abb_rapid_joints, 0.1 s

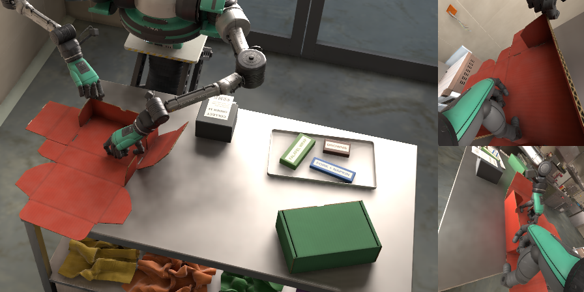R joints 91 72 -80 133 86 -56 5, 406 -121 58, 1 1 -100, 54 84 1, 32, tips 16 13 109, 16 77 110, 6 43 74, -10 40 66, -21 39 59. L joints 95 38 -91 86 101 -51 -26, 574 52 2, 2 0 -100, -38 93 -1, 33, tips 16 -14 109, 15 -81 110, 6 -44 74, -10 -40 66, -22 -39 59. Torso joints 202. Base. Camera 1795 602 1474, -67 -14 -73, -25 97 5
T_ROB_R: MoveAbsJ [91.4,72.0,-80.1,133.1,86.2,-55.6,4.6], vmax, fine, tool0;
T_ROB_R: g_MoveTo 32.3;
T_ROB_R: Set_thumb [15.5,13.1,109.0];
T_ROB_R: Set_index [16.2,77.4,110.3];
T_ROB_R: Set_middle [6.1,43.4,74.5];
T_ROB_R: Set_ring [-10.2,40.0,65.8];
T_ROB_R: Set_little [-21.5,39.4,59.4];
T_ROB_L: MoveAbsJ [94.7,38.1,-90.8,86.0,100.6,-50.5,-26.0], vmax, fine, tool0;
T_ROB_L: g_MoveTo 33.1;
T_ROB_L: Set_thumb [16.2,-14.2,109.2];
T_ROB_L: Set_index [15.1,-81.0,110.2];
T_ROB_L: Set_middle [6.2,-43.6,74.5];
T_ROB_L: Set_ring [-9.8,-40.3,66.1];
T_ROB_L: Set_little [-21.6,-38.6,59.3];
Set_torso [202.3];
Set_base [0.0,0.0,0.0];

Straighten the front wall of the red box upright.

T_ROB_R: MoveAbsJ [90.9,74.7,-79.6,135.1,89.2,-55.7,0.2], vmax, fine, tool0;
T_ROB_R: g_MoveTo 34.4;
T_ROB_R: Set_thumb [15.7,13.3,109.3];
T_ROB_R: Set_index [15.2,82.4,110.3];
T_ROB_R: Set_middle [6.1,43.6,74.8];
T_ROB_R: Set_ring [-10.3,40.0,65.8];
T_ROB_R: Set_little [-21.2,39.5,59.3];
T_ROB_L: MoveAbsJ [93.9,37.7,-91.4,85.5,100.5,-50.2,-26.3], vmax, fine, tool0;
T_ROB_L: g_MoveTo 37.6;
T_ROB_L: Set_thumb [18.6,-12.6,111.2];
T_ROB_L: Set_index [14.2,-86.1,112.2];
T_ROB_L: Set_middle [6.2,-43.6,74.6];
T_ROB_L: Set_ring [-9.3,-40.4,65.8];
T_ROB_L: Set_little [-21.5,-38.5,59.3];
Set_base [0.1,0.0,0.0];
